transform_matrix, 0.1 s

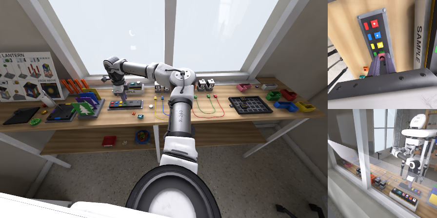R 717 339 54, -1 1 -100, 98 21 -1, 17. Base. Camera 248 12 525, 66 10 -74, 16 -99 0
matrix: -0.208 0.978 -0.009 0.717 0.978 0.208 0.009 0.339 0.011 -0.007 -1.000 0.054; gripper: 0.017
base: 0.000 0.000 0.000

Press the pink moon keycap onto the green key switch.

matrix: -0.208 0.978 -0.009 0.717 0.978 0.208 0.009 0.339 0.011 -0.007 -1.000 0.049; gripper: 0.000
